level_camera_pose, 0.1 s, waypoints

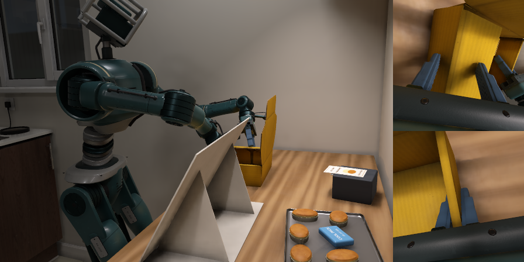R 135 404 1158, 52 83 -20, -35 0 -94, 10. L 213 350 1378, 4 77 -64, -28 -60 -74, 57. Base. Camera 431, -1 20 98, 100 4 0
R534601540552583480465500406010 L553587594504577436472440426057 B500500500

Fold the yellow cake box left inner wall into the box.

R534604540554582480465500406008 L554589594514582445470450419053
